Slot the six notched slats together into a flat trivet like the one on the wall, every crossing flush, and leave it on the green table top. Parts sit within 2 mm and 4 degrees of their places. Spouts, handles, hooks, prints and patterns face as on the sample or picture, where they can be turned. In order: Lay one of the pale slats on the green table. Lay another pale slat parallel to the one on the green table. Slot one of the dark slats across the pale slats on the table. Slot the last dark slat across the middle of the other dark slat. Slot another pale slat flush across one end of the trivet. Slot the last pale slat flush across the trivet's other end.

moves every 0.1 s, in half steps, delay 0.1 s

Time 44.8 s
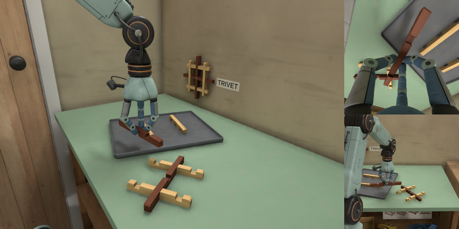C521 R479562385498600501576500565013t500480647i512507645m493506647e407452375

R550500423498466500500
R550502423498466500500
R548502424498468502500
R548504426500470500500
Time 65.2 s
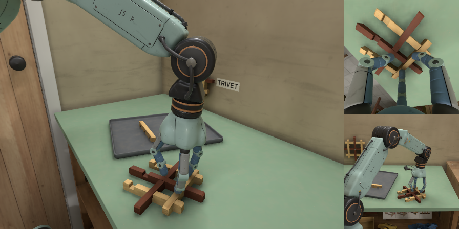C521 R501572347489599506591513461046t500473646i527517649m470518650e432472358

R466500487m506496497
R466500487i498498499m506496497
R468500487
R473502490m502499499
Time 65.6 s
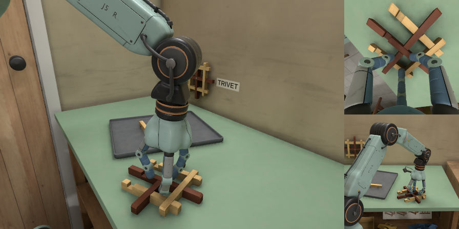C521 R493572344489599506591513461038t500473646i523514647m476514647e428467357

R477506490
R487510494
R496512497
R500514500
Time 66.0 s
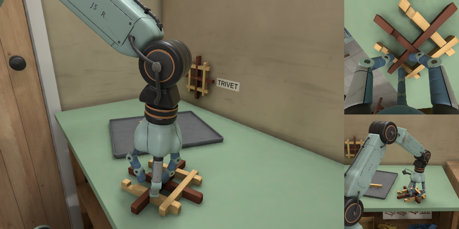C521 R490573342489599506591513461036t500473646i523513647m477513646e426465357

R500518502
R498524502
R498528502i500502501m499503502
Rm499504503
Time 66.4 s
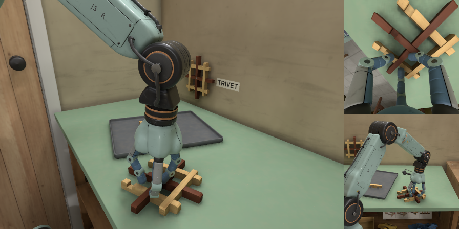C521 R490574342490599505591511461035t500473646i524511645m478510644e426465357

Ri499504502
Rm498506504
Ri499505502
Ri499506503m498507505
R496516501m498508505
R496506501i499506503m497508505
R498494502i499506502
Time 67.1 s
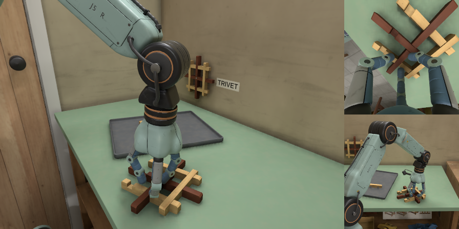C521 R490573342490599505592511461035t500474646i523512646m478511645e426465357

R500480502m496507503
R500464514502498500500i500500499m497504502
R495454534500494500500i500497499m501497499
R491466561498484498500i501496498m502495497
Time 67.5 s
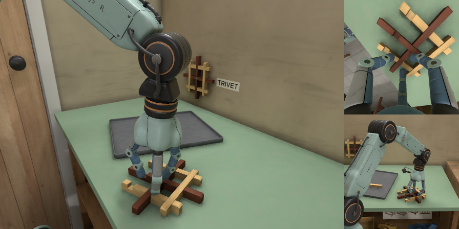C521 R489569344489599506592513462041t500474646i522517648m475519649e424463358

R487484585498474498500i501497499
R485494595501468496500
R485498597501468494500
R484500595499466494500
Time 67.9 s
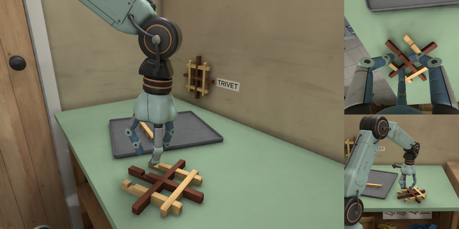C521 R487564360490599503597510478037t500474646i523513646m477514647e419458365

R484500593499466496500
R486500593501468496500
R485500595503468494500
R485500595503468494500
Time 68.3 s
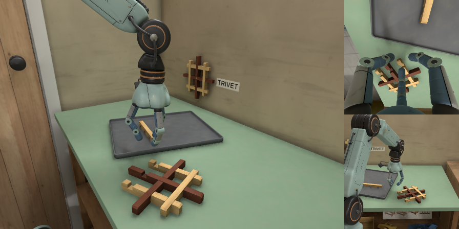C521 R484564380494600500600506503037t500474646i523513646m477514646e415456374

R486502593503466494500
R486504593503466494500
R484508589503468496500
R488514579503476496500
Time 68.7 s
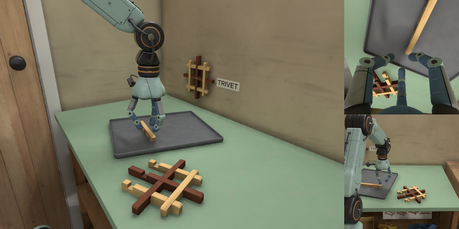C521 R482564401498600500596502527037t500474646i523513646m477514646e412456381

R489520569502484498500
R492520551500492498500
R494514538
R497508520
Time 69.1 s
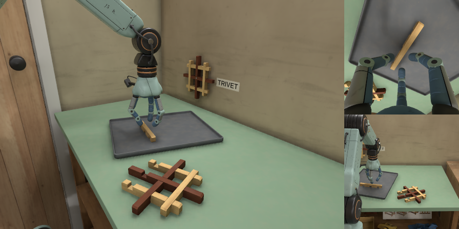C521 R480568416500600500592500540037t500474646i523513646m477514646e412459387

R499504506502500500500
hold
hold
R500514500
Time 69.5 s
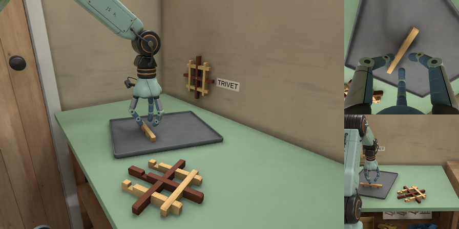C521 R479569418500600501592499540037t500474646i523513646m477514646e413460388

R500528500
R500532500
R500528500
R498516498
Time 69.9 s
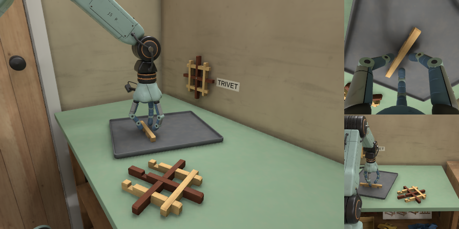C521 R479574418500600501592499540037t500474646i523513646m477514646e414461389

hold
R500500500
hold
hold
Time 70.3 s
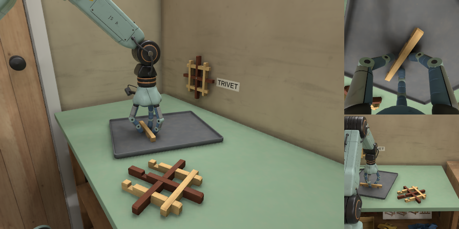C521 R479576418500600501592499540037t500474646i523513646m477514646e415462389

hold
Rt500504500i496498500m504497500
hold
Rt500504500i496498500
Rt500504500i496498500m504498500
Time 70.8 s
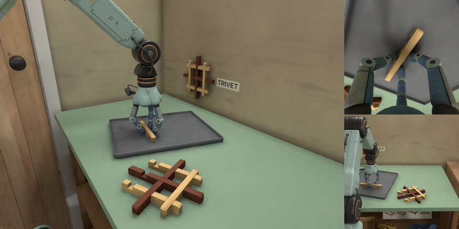C521 R479576418500600501592499540030t500477646i520511646m480511646e415462389

Rt500504500i496498500m504498500
Rt500504500i496498500m504498500
Rt500504500i496498500m504497500
Rt500502500i496497500m504497500
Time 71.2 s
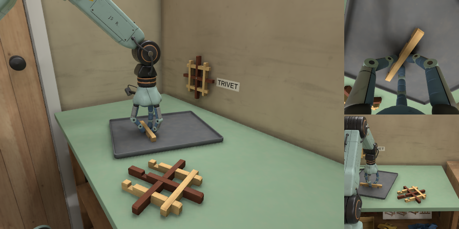C521 R479576418500600501592499540021t500481646i516510647m484510647e415462389

Rt500499500i500499500m505497500
Rt500503499i497498498m503498498
Rt500505498i496498497m503498497
Rt500506498i496498498m502498498
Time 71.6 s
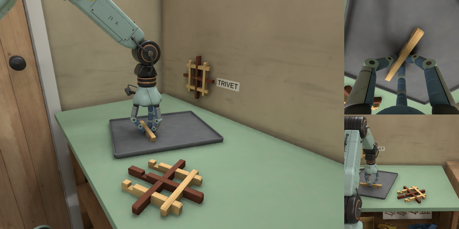C521 R479576418500600501592499540018t500481647i514508646m487508647e415462389

R500492500m504497498
R500478500t500504499i497497499
R500466500
R500462500
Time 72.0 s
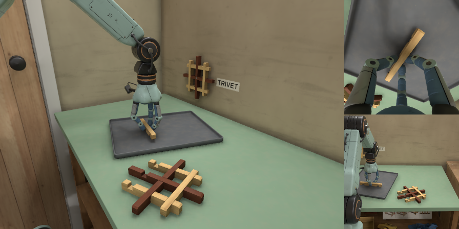C521 R479573418500600501592499540017t500482647i513509646m487508646e414461389

R500470500
hold
R500498500
hold
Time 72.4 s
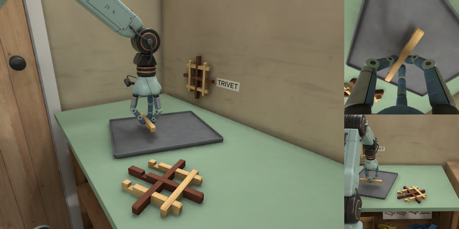C521 R479568418500600501592499540016t500482647i513508646m487508646e412459388

hold
R502482484500504500500
R505466466500510500500
R506472444500520502500
R507486428499530504500
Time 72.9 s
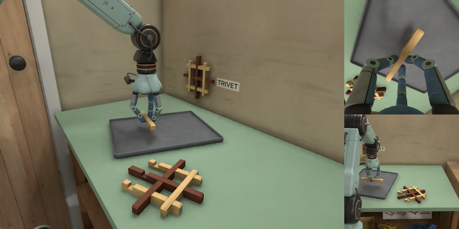C521 R480564415501600501593499537016t500482647i513508646m487508646e411457386

R510496421499536504500
R508498420499538504500
R508500420499538504500
R508500422499538504500
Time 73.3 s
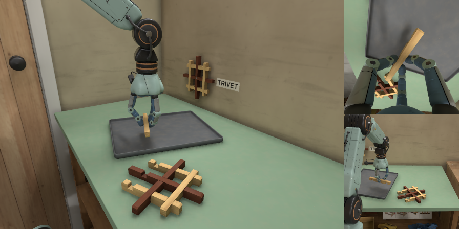C521 R481562399498600502599502513016t500482647i513508646m487508646e410455379

R508500422501538504500
R508500422502538502500
R508500424500538502500
R508500422499538504500
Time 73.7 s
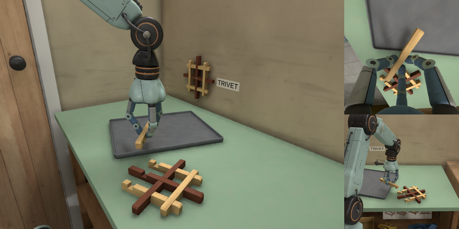C521 R482562382496600504599505484016t500482647i513508646m487508646e412454373

R508502424501536504500
R510504423502536502500
R509512429500530502500
R505524438500522500500
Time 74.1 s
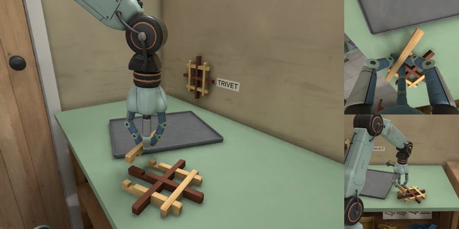C521 R484563365495600506590507457016t500482647i513508646m487508646e414455367

R504534460500512500500
R503536482
R501522496
hold
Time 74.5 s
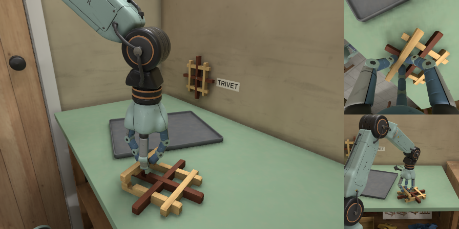C521 R485569356495600507585508448016t500482647i513508646m487508646e418457363

hold
R500500500
hold
R500502500
R502504498498498502500
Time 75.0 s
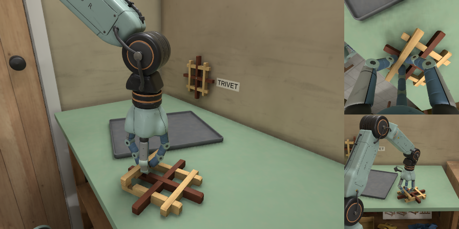C521 R485570356495600507585508448016t500482647i513508646m487508646e418458363

R503508496
R502510498
R500510500
R500510500
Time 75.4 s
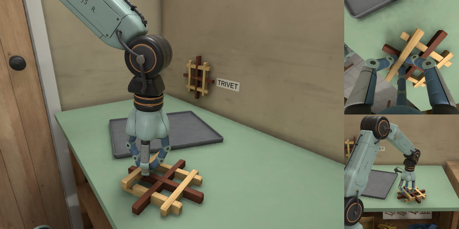C521 R485572355494600506586508449016t500482647i513508646m487508646e419459363

R500508500
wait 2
Rt500503499i498498499m502498499
Rt500501500i499499500m501499500
Rt500499500i501501500m499501500
Rt500497500i503502500m497502500
Rt500495500i505503500m495502500
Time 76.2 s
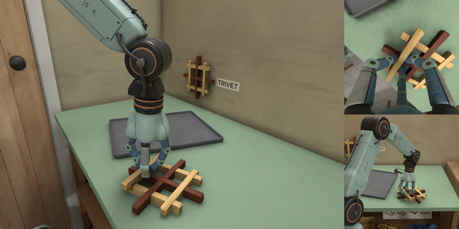C521 R485573355494600506586508449018t500481647i513509646m487509646e420459363

Rt500491499i509504500m491504500
Rt500494499
hold
hold
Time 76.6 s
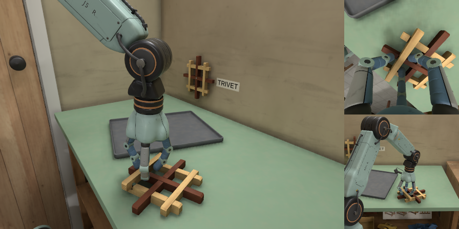C521 R485573355494600506586508449035t500473646i521513646m479513646e420459363

Rt500501500
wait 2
R500484500502500502500
R498468500501500504500
R493464505501500506500
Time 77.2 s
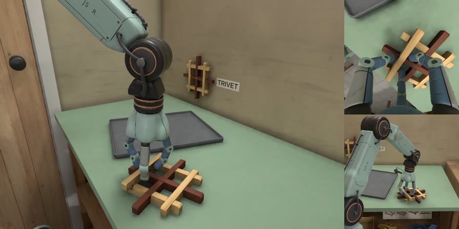C521 R485572355494600506586509449036t500474646i523513646m478513646e420459363

R486474510501500506500
R484494510501500506500
R485512508501500506500
R491518505
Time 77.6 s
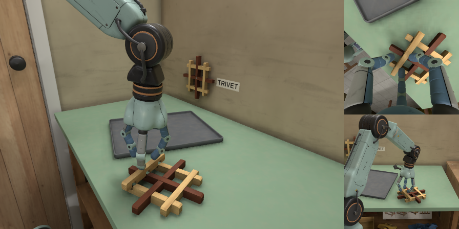C521 R482567357490599507585512449036t500474646i523513646m478513646e417457364

R498516502
R500516500
R500518500i500501501
R500520500m499502501
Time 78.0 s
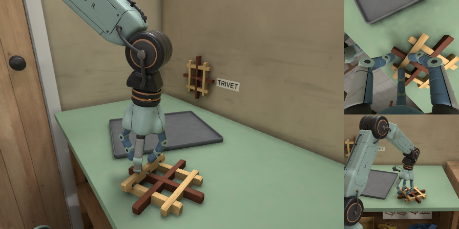C521 R481570357488599508585514449035t500474646i522512645m478512646e419458364

R500524500i502503502m498503502
R498526500
R498528500i504504503m497503503
R498528500i505505503m497504503
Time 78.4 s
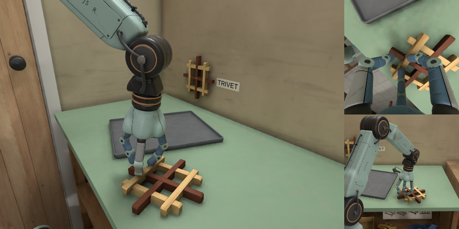C521 R481572357489599507585513449032t500474646i520511645m479511645e420459364

R500528502i505505504m496505503
R500524502i505506504m495505504
Ri506507504m495506504
Ri507508504m495507504
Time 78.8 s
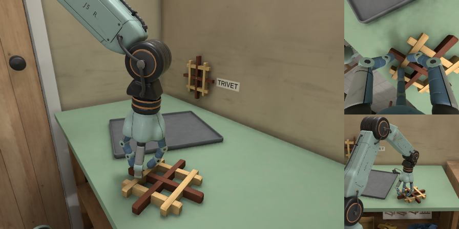C521 R481574357489599507585513449032t500474646i520510645m479510645e420460364

Ri507509504m494508504
R498520500i508510505m494508505
R498502500i508511505m493509505
R500478500i509511505m493509505
R500450500499500496500m492507503
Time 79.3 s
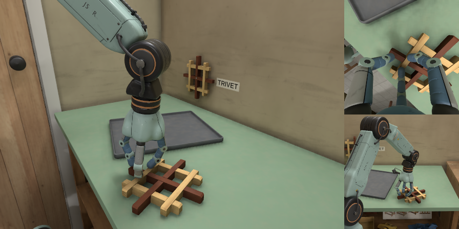C521 R481573357489599507585513449034t500474646i521513647m479513647e420459364

R496430501496500487500i500499499m500499499
R480430501495500479500i496494497m503495497
R467440501494500473500i495494497m504495497
R451456503492502471500
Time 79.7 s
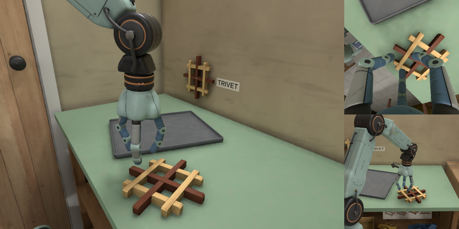C521 R480561358497600505586505449043t500474646i526518649m474517648e409451365

R443470503494502473500i498498499
R447480502495500479500m501499500
R457486502496500485500
R475492502
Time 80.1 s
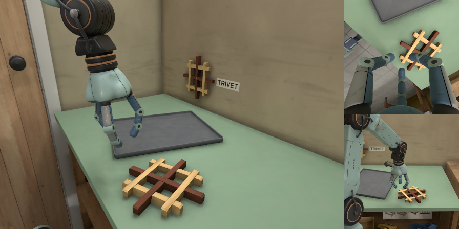C521 R469553358518598500584485448038t500474646i523514647m476514646e388441368

hold
hold
hold
hold
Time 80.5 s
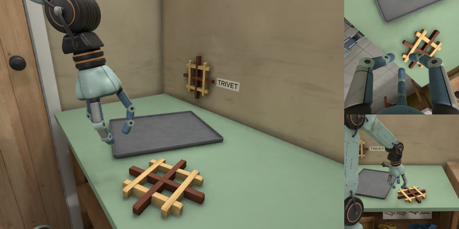C521 R466552358521598499584482448037t500474646i523514647m477514647e384440368

hold
hold
hold
hold
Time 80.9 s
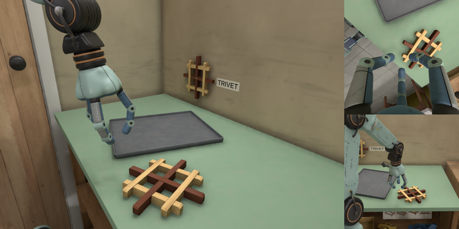C521 R466552358520598499584482448037t500474646i523514647m477514647e384440368

hold
hold
hold
hold
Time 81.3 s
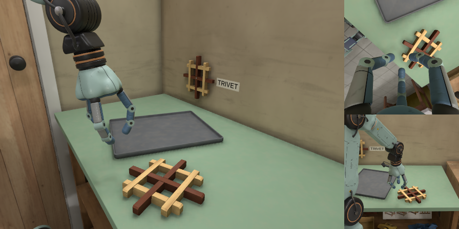C521 R466552358520598499584482448037t500474646i523514647m477514647e384440368

done
